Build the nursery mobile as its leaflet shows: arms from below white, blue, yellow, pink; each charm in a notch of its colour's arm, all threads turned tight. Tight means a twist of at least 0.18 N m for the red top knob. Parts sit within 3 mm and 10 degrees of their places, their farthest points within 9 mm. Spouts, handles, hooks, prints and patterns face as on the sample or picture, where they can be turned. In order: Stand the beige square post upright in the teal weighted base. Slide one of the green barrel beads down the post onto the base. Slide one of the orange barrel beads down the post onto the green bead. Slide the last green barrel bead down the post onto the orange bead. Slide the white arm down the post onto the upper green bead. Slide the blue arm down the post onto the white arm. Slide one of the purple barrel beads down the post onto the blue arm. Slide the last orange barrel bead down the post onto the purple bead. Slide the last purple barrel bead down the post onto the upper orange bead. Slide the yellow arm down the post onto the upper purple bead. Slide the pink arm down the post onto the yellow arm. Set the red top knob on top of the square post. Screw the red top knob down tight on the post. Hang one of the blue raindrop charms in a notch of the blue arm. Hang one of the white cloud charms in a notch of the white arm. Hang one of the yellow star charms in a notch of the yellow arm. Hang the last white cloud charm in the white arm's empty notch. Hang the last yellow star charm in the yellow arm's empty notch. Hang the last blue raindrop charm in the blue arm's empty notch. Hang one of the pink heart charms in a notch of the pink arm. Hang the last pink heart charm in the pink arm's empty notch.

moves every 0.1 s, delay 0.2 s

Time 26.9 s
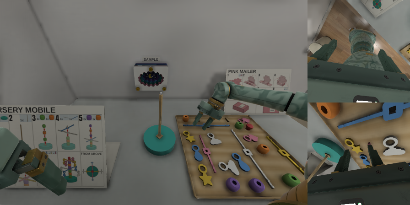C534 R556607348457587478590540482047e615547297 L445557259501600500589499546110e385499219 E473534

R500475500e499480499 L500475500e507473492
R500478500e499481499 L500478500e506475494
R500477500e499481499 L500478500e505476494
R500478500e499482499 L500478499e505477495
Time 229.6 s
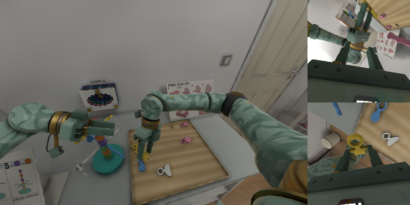C534 R487605309480591464555540573046e570559328 L465572312593535512474538589045e383571240 E473534

R500468508503487513500 L510484513500506495500
R500468508503487513500 L505491507
R501468508503487514500 L502497502
R501468508503486514500
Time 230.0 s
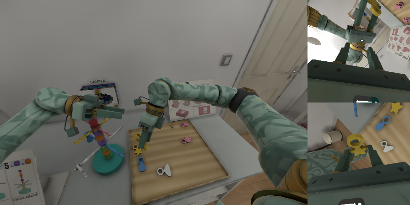C534 R488591312469588464531545584046e576554327 L471563319597525500489541591045e394568254 E473534

R501468508504487513500 L500500499500500499500
R500470507503488512500
R500474506503489511500 L500500499500500500500
R501480504502492509500
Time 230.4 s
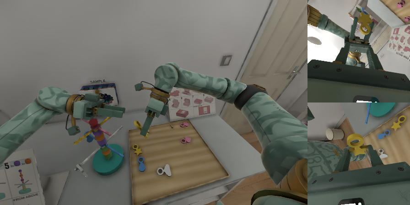C534 R488578316460583462505544590046e580550326 L471563320597524500490541591045e394568254 E473534

R501487503501495506500
R500493501500497503500
hold
R500500500
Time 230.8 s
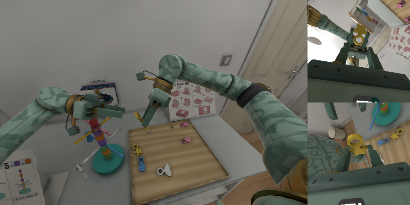C534 R488570318455579459490541591046e581548325 L471563319597524500489541591045e394568254 E473534

hold
L502500500
L509501500
L518503499
L523504499
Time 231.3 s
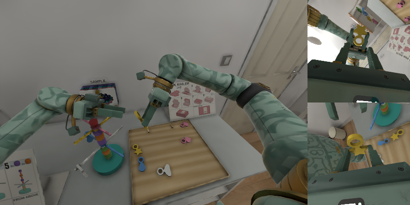C534 R488570318455579459490541591046e581548325 L471563320597524500489541591045e395568254 E473534

L523505500
R500499499 L521505500
L517504500
L510502499
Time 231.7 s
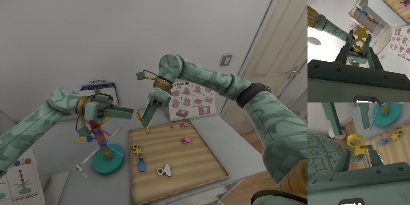C534 R488570318455579459490541591046e581548325 L480565320597524500490541591045e398570257 E473534

hold
hold
L500499500500499500460
L500499500500499500460
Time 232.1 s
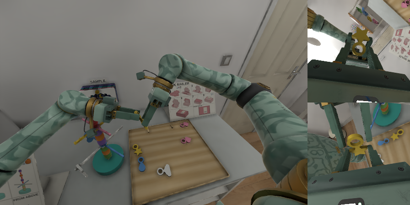C534 R488570318455579459490541591046e581548325 L484566320597525500489541591045e400571258 E473534

L500500499500500500467
hold
hold
L500499500
hold
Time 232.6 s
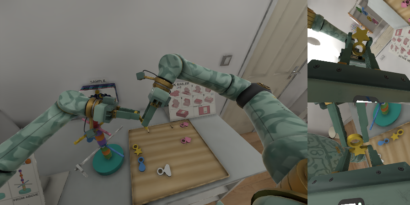C534 R488570318455579459490541591046e581548325 L484566320597525501489541591032e400571257 E473534

hold
hold
R500500499500500500510
hold
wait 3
